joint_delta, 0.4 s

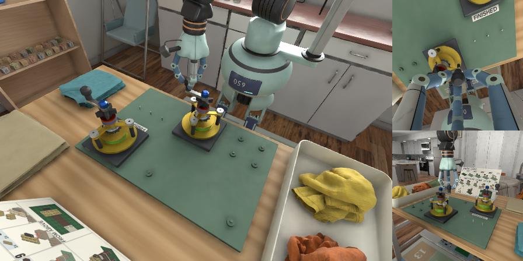R joints 16 12 122 3 36 123, 373 -110 207, 3 -1 -100, -78 -63 -1, 26, tips 0 -21 146, 20 11 146, -17 10 146. Torso joints 281. Base. Camera 821 136 553, -60 -27 -75, -49 87 8

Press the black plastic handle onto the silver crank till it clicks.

R500500500500501500513t500493500i504503500m493504500 B500500500
